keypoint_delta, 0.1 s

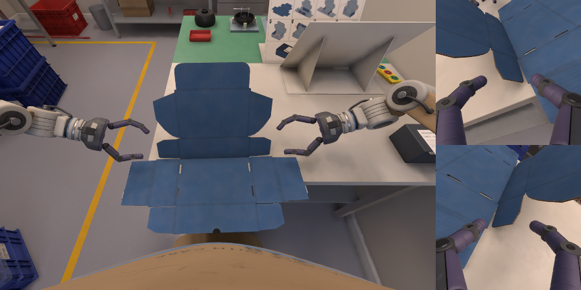R 209 461 330, -89 46 -1, -24 -42 87, 61, tips 0 -39 146, 0 38 147. L -233 461 313, 89 46 4, -18 42 -89, 61, tips 0 40 146, 0 -38 147. Base. Head 0 56. Camera 1337, 0 83 55, 100 0 0

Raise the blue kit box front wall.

R509496472501514522487464491t500500500i500501499 L493496472495517523513466493t500500500i500499500 B500500500 E501500
